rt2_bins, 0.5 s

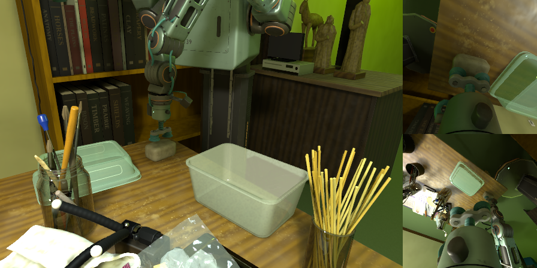R 615 -145 424, 6 16 -99, -92 -38 -12, 40. L 465 34 58, 3 -1 -100, 95 -30 3, 40. Camera 1133 497 394, -83 -41 -37, -45 89 2

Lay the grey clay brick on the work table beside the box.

0 128 128 128 128 128 128 0 121 132 182 99 76 132 0
